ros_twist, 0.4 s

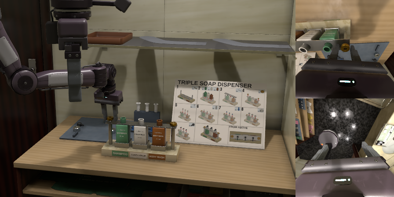R 390 -470 536, 0 0 -100, 0 -100 0, 110. L 515 473 156, 8 17 -98, -88 48 1, 36. Base. Camera 403 -1206 721, 15 95 -28, 99 -16 1

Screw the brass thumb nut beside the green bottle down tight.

right_twist: {linear: {x: 0.001, y: 0.001, z: 0.000}, angular: {x: 0.00, y: 0.00, z: 0.00}}
right_gripper: {position: 0.110}
left_twist: {linear: {x: -0.003, y: 0.000, z: 0.000}, angular: {x: -0.37, y: 0.19, z: 0.06}}
left_gripper: {position: 0.036}
cmd_vel: {linear: {x: 0.000, y: 0.000}, angular: {z: 0.000}}
